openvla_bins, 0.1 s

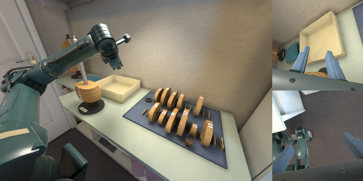R 449 211 36, 0 88 47, 83 26 -50, 110. L -99 -140 519, 2 11 99, 42 90 -11, 36. Base. Head 34 28. Camera 425, 0 -88 -47

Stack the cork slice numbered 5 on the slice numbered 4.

128 128 128 128 128 128 255 146 132 131 121 128 122 84 128 128 128 128 128
